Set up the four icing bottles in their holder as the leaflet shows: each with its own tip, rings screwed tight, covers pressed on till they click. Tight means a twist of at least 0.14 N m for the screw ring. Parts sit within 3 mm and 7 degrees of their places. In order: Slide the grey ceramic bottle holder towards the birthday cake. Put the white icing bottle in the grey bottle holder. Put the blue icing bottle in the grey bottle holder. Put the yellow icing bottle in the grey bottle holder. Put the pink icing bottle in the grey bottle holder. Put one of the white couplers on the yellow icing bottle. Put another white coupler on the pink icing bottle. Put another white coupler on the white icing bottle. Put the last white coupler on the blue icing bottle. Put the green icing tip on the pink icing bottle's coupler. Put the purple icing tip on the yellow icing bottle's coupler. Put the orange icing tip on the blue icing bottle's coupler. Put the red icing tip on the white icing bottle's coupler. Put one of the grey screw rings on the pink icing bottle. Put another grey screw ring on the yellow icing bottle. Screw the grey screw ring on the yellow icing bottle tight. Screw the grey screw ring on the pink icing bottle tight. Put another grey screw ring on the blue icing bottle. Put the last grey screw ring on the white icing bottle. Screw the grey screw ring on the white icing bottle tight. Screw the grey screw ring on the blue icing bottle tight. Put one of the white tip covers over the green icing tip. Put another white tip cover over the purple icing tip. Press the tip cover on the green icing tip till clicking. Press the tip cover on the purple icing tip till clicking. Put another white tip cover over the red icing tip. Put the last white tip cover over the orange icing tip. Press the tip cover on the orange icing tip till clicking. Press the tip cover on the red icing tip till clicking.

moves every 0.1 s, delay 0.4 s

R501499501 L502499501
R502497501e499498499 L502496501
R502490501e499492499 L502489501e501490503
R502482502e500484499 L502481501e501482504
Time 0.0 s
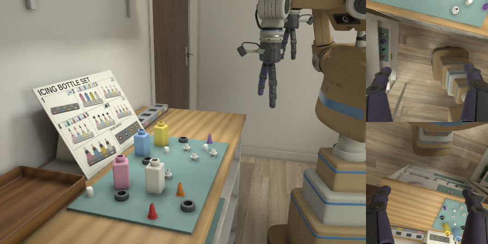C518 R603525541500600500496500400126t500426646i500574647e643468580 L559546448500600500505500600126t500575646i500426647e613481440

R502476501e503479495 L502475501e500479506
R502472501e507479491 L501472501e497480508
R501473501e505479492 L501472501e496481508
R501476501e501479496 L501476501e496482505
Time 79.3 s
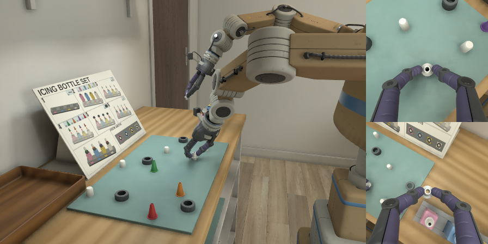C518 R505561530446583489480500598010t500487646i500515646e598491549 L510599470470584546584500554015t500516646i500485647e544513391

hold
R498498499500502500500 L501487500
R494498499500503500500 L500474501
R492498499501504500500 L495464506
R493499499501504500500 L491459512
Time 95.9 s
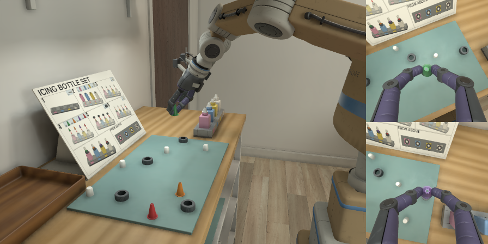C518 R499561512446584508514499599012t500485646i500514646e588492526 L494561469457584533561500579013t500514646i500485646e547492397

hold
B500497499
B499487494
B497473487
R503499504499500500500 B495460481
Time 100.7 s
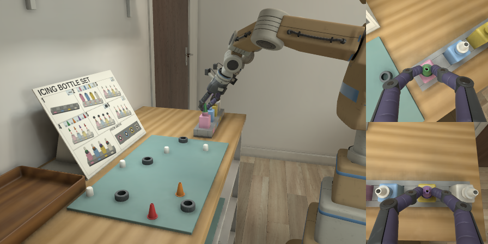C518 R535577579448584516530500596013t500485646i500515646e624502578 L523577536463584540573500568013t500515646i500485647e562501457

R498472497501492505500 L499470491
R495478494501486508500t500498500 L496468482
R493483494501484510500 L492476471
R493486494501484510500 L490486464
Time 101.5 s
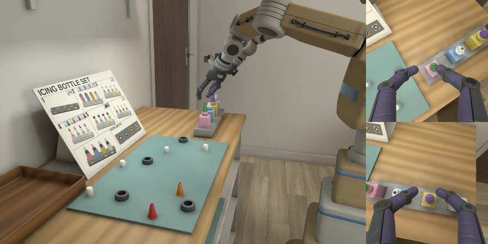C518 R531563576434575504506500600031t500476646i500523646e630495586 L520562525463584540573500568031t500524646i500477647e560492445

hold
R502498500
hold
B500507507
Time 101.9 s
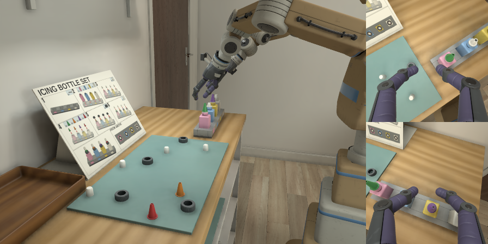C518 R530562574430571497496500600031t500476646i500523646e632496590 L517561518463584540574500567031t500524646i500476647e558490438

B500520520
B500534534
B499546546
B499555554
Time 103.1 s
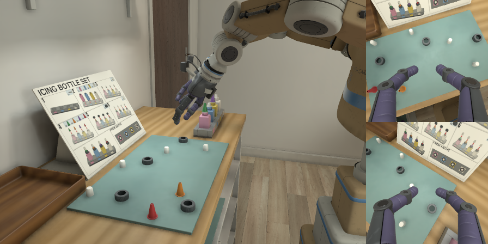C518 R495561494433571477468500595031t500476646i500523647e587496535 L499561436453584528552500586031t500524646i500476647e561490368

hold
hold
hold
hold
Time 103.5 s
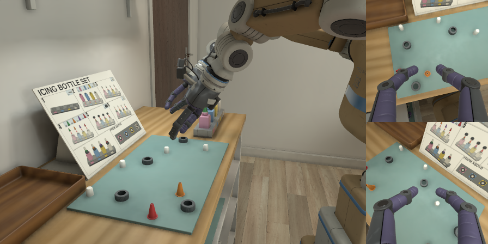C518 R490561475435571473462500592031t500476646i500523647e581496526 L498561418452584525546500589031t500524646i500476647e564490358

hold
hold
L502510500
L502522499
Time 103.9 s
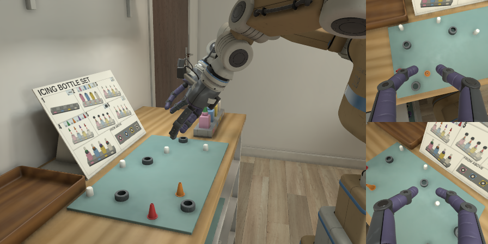C518 R490561475435571473462500592031t500476646i500523647e581496525 L498561418452584525546500589031t500524646i500476647e564490357

L502532498
L502539498
L503542499
L503541498500499500500
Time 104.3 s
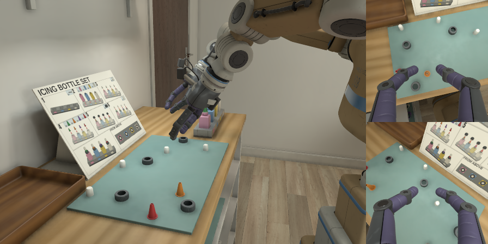C518 R491561476435571473462500592031t500476646i500523647e581496525 L499565418452584525546500589031t500524646i500476647e563493357

L503535499
L502527499
L502514500
hold
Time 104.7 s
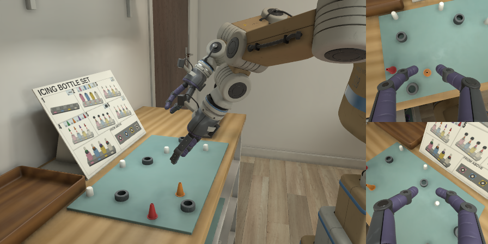C518 R490561476435571473462500592031t500476646i500523647e581496525 L499582418452584525546500589031t500524646i500476647e560504358

hold
hold
hold
hold
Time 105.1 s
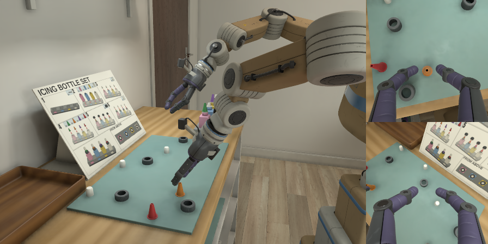C518 R490561476435571473462500592031t500476646i500523647e581496525 L499592418452584524545500589031t500524646i500476647e560509358

L501498499
hold
L501498499
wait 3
L502516500501500501500t500489500i500511500
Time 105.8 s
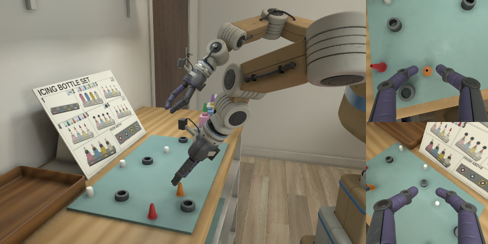C518 R490561476435571473462500592031t500476646i500523647e581496525 L499592417452584524545500589031t500524646i500476647e560509358

L502530500t500496499i500505499
L502522499t500496500i500504500
L502506500t500498499i500502499
L502499500t500494499i500507498
Lt500499500i500501500
Lt500497499i500505499
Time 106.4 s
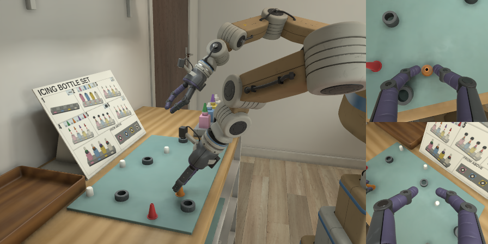C518 R490561476435571473462500592031t500476646i500523647e581496525 L499600417451584525545500589019t500518646i500483646e559514358

hold
Lt500496499i500506499
hold
Lt500496499i500505498
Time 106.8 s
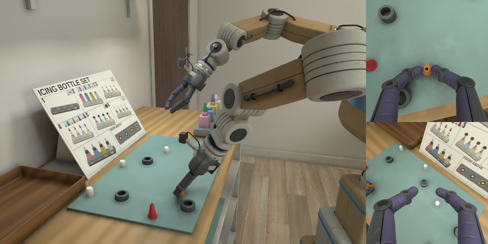C518 R491561476435571473462500592031t500476646i500523647e581496525 L499601417451584525545500589015t500516646i500485646e559515358

hold
R502499499 L501497500t500495499i500506498
R501499495 L501487500
R501498491 L501474499
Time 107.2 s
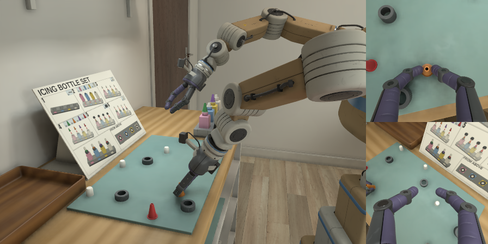C518 R490561476435571473462500592031t500476646i500523647e581496525 L499601417451584525545500589013t500515646i500486646e559515358

R501498487 L503463494500497500500
R502498484 L504458487499495500500
R501499483500499500500 L504457483499494500500
R501499483 L505457481500493499500
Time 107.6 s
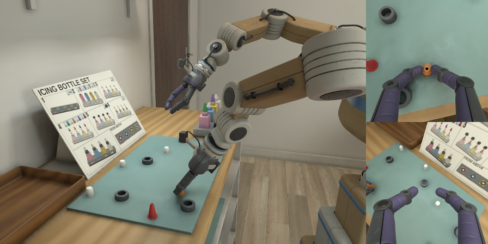C518 R490562474435571473462500592031t500476646i500523647e581496524 L499597417451583525546500589013t500515646i500486646e560511357

R501499483 L505456481500493499500
R501498484 L505458482499493499500
R501498486 L505464485499494500500
R501499490 L504471487499495500500
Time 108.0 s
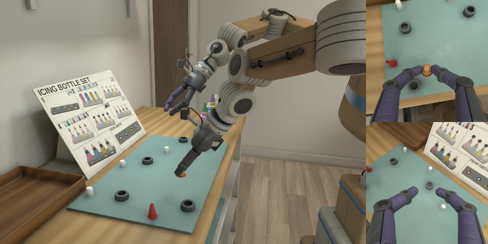C518 R490562467435571472461500592031t500476646i500523647e580497518 L500577410449583521538500593012t500514646i500486646e562500351

R502499495500499501500 L502484493
hold
L501498501
hold
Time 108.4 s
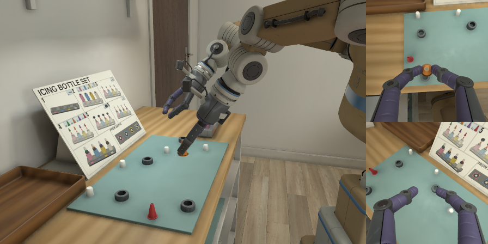C518 R490561460435571472461500592031t500476646i500523647e579497513 L502563403447583516530500596012t500514646i500486646e566491347

hold
hold
R501499500 L502499501
hold
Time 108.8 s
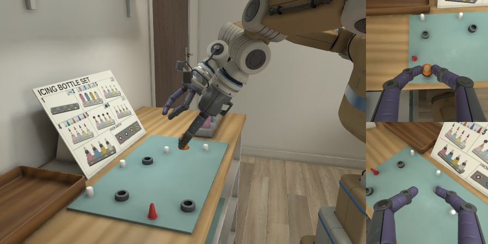C518 R490561460435571472460500592031t500476646i500523647e579497513 L502561403448584515529501596012t500514646i500486646e566490347

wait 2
B501501505
B503504517
B505507533
B507510547
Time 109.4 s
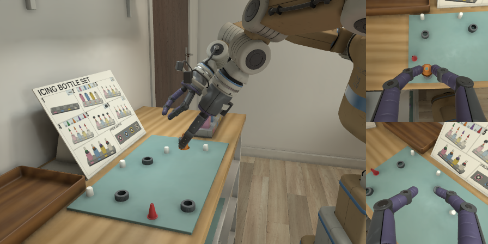C518 R489562460435571472460500592031t500476646i500523647e579498512 L502561403448584515529501596012t500514646i500486646e566490347

B509512559
B510513565
R502498500 B509514564
B509513561
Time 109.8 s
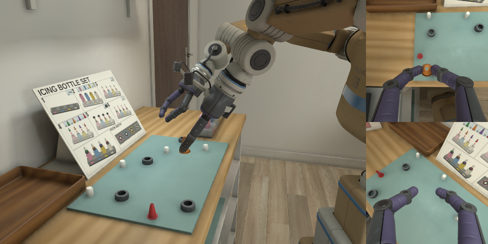C518 R486562443438570466452500588031t500476646i500523647e569498503 L503561387446584510520501598012t500514646i500486646e572490337

B508511551
B505508536
B502504518
hold
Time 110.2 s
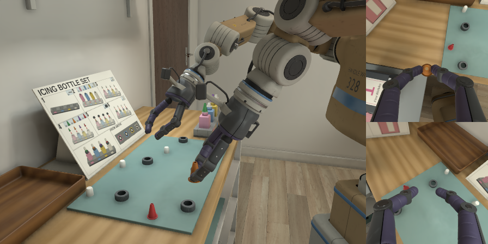C518 R483561406445571455436500577031t500476646i500523647e553497482 L510561355445584500501500600012t500514646i500486646e587490320

hold
hold
hold
hold
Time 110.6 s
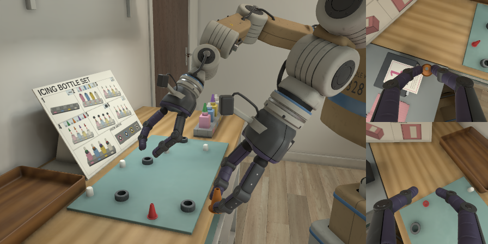C518 R483561393449571451431500572031t500476646i500523647e549497474 L515561344445584496494501600012t500514646i500486646e594490314

hold
hold
R501510502
R501522502
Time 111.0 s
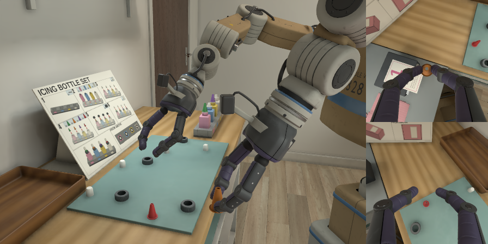C518 R483562393449571451431500572031t500476646i500523647e549498474 L515561344446584496494501600012t500514646i500486646e594490314

R501533502
R501539502500501500500
R502543503
R502540503
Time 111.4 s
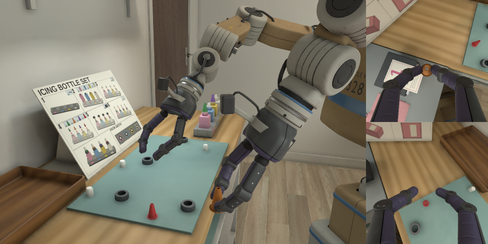C518 R483566394449571451431500572031t500476646i500523647e548500473 L515561344446584496494501600012t500514646i500486646e594490314

R501535503
R501527502
R502514501
R502503501
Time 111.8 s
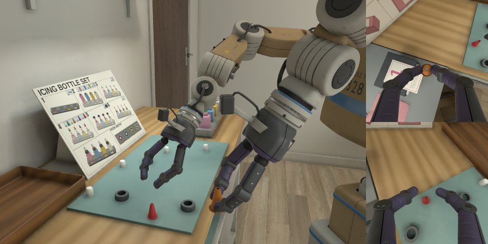C518 R483587394449571452432500573031t500476646i500523647e547512472 L514561344446584496494501600012t500514646i500486646e594490314

hold
hold
R502515501t500511500i500490500
R502530501t500503499i500495499
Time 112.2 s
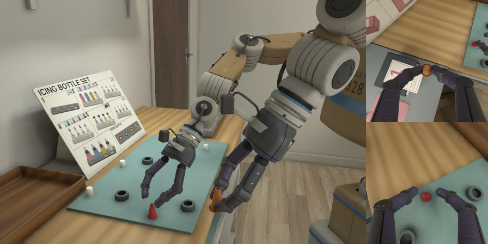C518 R483592394448571452432500573031t500476646i500523647e548517471 L515561344446584496494501600012t500514646i500486646e594490314

R502523501t500503500i500497500
Rt500504500i500495500
Rt500504500i500496500
Rt500504500i500496500
Rt500503499i500496498
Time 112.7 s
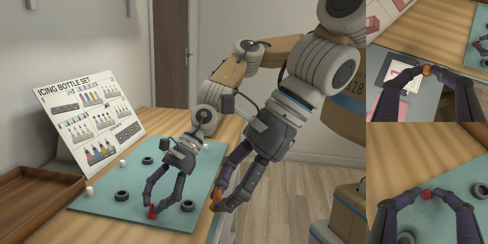C518 R483601394448571452432500573020t500481646i500518646e549524469 L514562344446584496494501600012t500514646i500486646e594490314

hold
Rt500504499i500494498
Ri500495499
hold
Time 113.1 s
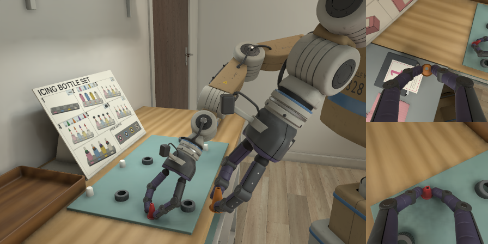C518 R483601394448571452432500573014t500485646i500515647e549524469 L515561344446584496494501600012t500514646i500486646e594490314

hold
R501487501 L496498506500499500500
R500474501500501500500 L491498512500497500500
R496463504500503500500i500494498 L486499517500496500500
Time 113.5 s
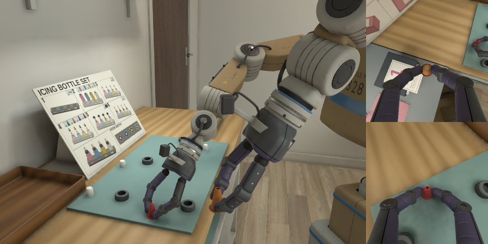C518 R483601394448571452432500573013t500485646i500515646e549524469 L514561344446584496494501600012t500514646i500486646e594490314

R492458506500504500500 L483499520500495500500
R489456506500506500500i500493498 L482498521500494501500
R488457506500507500500t500504498 L482498521500494501500
R487455506500507500500 L482498521500495501500
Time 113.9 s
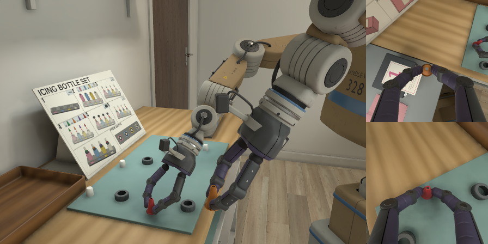C518 R483594394448571452433500574013t500485646i500515647e548517470 L511561347446584495492500600012t500514646i500486646e590490320

R487457507500507500500 L483498520500495500500
R489463506500506500500 L486498517500496501500
R492471505500504500500 L489498514500497501500
R497483503500502500500 L495498507500498501500
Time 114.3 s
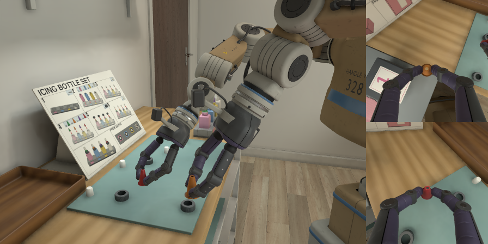C518 R477576397443570457439500580013t500485646i500515647e548506470 L503561356447584491483500599012t500514646i500486646e583492334

R500494501501501500500
hold
hold
hold
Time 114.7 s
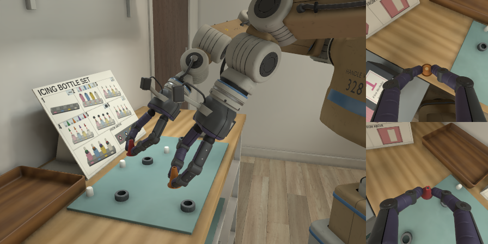C518 R472562399441570461445501584013t500485646i500515647e550501468 L497561363447584488478500598012t500514646i500486646e580493344

hold
B500499498
B499495491
B497489480
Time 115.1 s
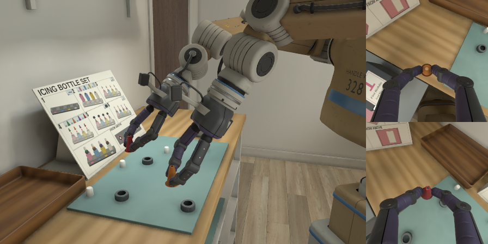C518 R472561399441571462446500584013t500485646i500515647e550501467 L497561363447584488478500597012t500514646i500486646e580493344

R502498504 B495483470
B494477460
R502498503499500500500 L502498503 B492472451
R502499501 B490468442
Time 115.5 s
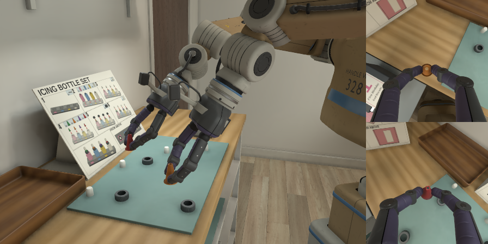C518 R471562406439571464448499586013t500485646i500515647e552501472 L495561369446584490481499598012t500514646i500486646e578493348

B489464435
B488461430
B487458425
B486456422
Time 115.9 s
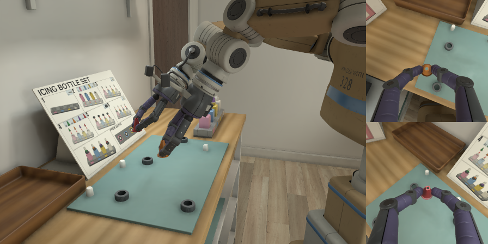C518 R471562443435571473462500592013t500485646i500515647e561500498 L489561403446584498495500600012t500514646i500486646e568493371

Lt500496498i500505499 B486456421
B487457422
B487457423
B487459427
